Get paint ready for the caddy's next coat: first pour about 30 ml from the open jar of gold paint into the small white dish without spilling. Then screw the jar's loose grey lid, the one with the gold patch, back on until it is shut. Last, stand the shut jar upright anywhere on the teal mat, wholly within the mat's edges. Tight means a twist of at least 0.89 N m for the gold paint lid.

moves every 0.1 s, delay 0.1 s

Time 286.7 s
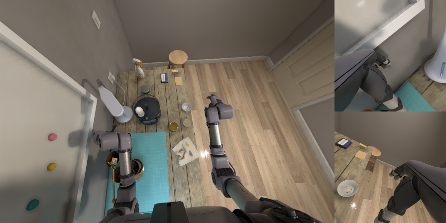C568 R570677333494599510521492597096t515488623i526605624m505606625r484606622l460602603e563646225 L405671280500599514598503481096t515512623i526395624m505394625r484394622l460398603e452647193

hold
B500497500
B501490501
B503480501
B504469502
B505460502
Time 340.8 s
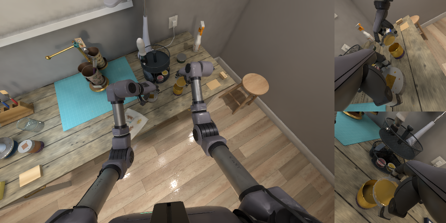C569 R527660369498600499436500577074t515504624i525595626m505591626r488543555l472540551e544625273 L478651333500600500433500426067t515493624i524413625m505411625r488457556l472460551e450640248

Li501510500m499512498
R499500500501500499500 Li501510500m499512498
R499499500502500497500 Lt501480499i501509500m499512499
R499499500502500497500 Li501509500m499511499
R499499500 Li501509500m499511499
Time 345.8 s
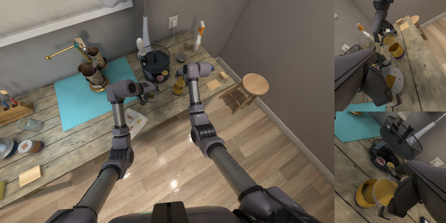C569 R527660369503600502437501577074t515504624i525595626m505591626r488543555l472540551e542625272 L478651333500600500433500426067t516494624i524413625m505411625r488457556l472460551e450640248

R501501501496499505500i500491501m499491499 Li501508500m498511499
R502502501493499510500t500517499i500491501m499491499 Lt501482499i501508500m498510499
R503501502492499511500i500491501m499491499 Li501508500m498510499
R503502502491500511500i501491501m499490499 Li501508500m498510499
R502502502491500511500t501517500i501491501m499490499 Li501508500m498510499
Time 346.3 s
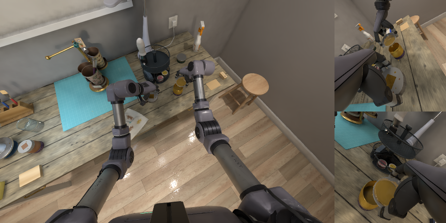C569 R527661369488599490436500577074t515504624i525595626m505591626r488543555l472540551e548622277 L478651333500600500433500426067t516494624i524413625m505411625r488457556l472460551e449640248

R502502502492500511500i501491501m499490499 Lt500482499i501508500m498510499
R501502501493500510500i500491501m499490499 Li501508500m498510499
R501502501494500508500t502517500i501492501m499491499 Li501508500m498510499
R501501501495500506500i500492501m499491499 Li501508500m498510499
R501500500496500504500i500492501m499491499 Li501508500m498511499
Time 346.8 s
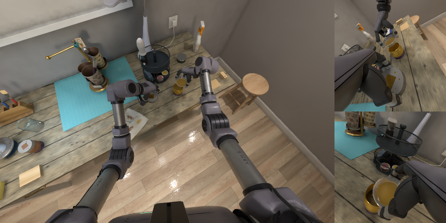C569 R527662369473594478436500576074t515504624i525595626m505591626r488543555l472540551e554616282 L478651333500600500433500426067t515494624i524413625m505411625r488457556l472460551e450640248

Ri500492501m499491499 Li501508500m498511499
R500500500i500492501m499491499 Lt501481499i501508500m498511499
Ri500492501m499491499 Li501508500m498511499
Ri500492501m499491499 Li501508500m498511499
Ri500492501m499491499 Li501508500m498511499
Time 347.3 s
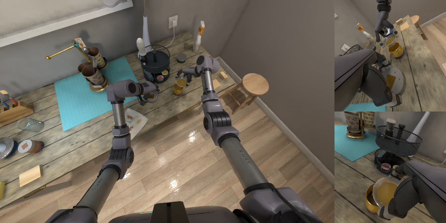C569 R527662369472593476436500576074t515504624i525595626m505591626r488543555l472540551e554615283 L478651333500600500433500426067t515494624i524413625m505411625r488457556l472460551e450640248

Ri500492501m499491499 Lt502481499i501508500m498511499
Ri500492501m499491499 Li501508500m498511499
Ri501492501m499491499 Li501508500m498511499
Ri501492501m499491499 Lt501481499i501508500m498511499
Ri501492501m499491499 Li501508500m498511499
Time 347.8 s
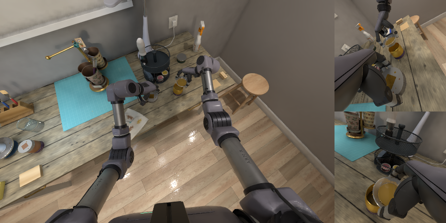C569 R527662369472593476436500576074t515504624i525595626m505591626r488543555l472540551e554615283 L478651333500600500433500426067t515494624i524413625m505411625r488457556l472460551e450640248

Ri501492501m499491499 Li501508500m498511499
Ri501492501m499491499 Li501508500m498511499
Ri501492501m499491499 Li501508500m498511499
Ri501492501m499491499 Li501508500m498511499
Ri501492501m499491499 Li501508500m498511499
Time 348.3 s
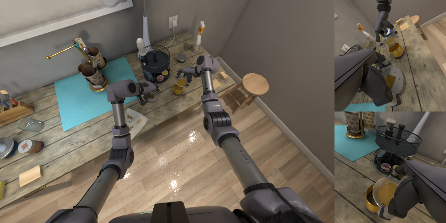C569 R527662369472593476436500576074t515504624i525595626m505591626r488543555l472540551e554615283 L478651333500600500433500426067t515494624i524413625m505411625r488457556l472460551e450640248

Ri501492501m499491499 Li501508500m498511499
Ri501492501m499491499 Li501508500m498511499
Ri501492501m499491499 Li501508500m498511499
Ri501492501m499491499 Li501508500m498511499
Ri501492501m499491499 Li501508500m498511499
